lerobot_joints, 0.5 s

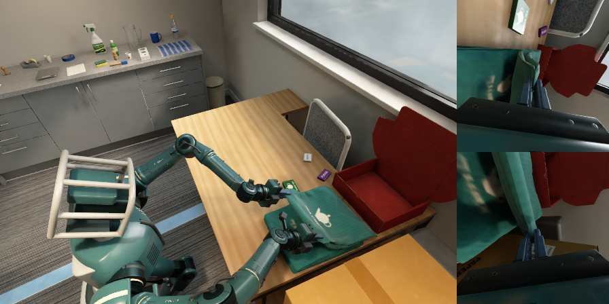R joints 122 25 -137 87 -128 33 1, 694 -168 945, 85 5 -52, 52 4 85, 7. L joints 112 11 -119 81 -128 58 4, 677 44 948, 86 6 -51, 51 4 86, 7. Torso joints 261. Base. Camera 307 -553 1820, 17 72 -67, 95 -30 -8
{"right_j1.pos": 122.2, "right_j2.pos": 25.1, "right_j3.pos": -137.2, "right_j4.pos": 87.2, "right_j5.pos": -128.1, "right_j6.pos": 33.4, "right_j7.pos": 0.7, "right_grip.pos": 7, "left_j1.pos": 112.0, "left_j2.pos": 11.1, "left_j3.pos": -118.7, "left_j4.pos": 80.8, "left_j5.pos": -127.9, "left_j6.pos": 58.3, "left_j7.pos": 4.4, "left_grip.pos": 7, "t1.pos": 261.0, "forward.pos": 0.0, "left.pos": 0.0, "turn_left.pos": 0.0}

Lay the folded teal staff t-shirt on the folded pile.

{"right_j1.pos": 116.9, "right_j2.pos": 31.5, "right_j3.pos": -129.8, "right_j4.pos": 93.9, "right_j5.pos": -133.3, "right_j6.pos": 40.5, "right_j7.pos": -1.0, "right_grip.pos": 6, "left_j1.pos": 111.2, "left_j2.pos": 12.4, "left_j3.pos": -119.4, "left_j4.pos": 87.0, "left_j5.pos": -129.3, "left_j6.pos": 60.6, "left_j7.pos": 8.7, "left_grip.pos": 6, "t1.pos": 261.5, "forward.pos": 0.1, "left.pos": 0.0, "turn_left.pos": 0.0}
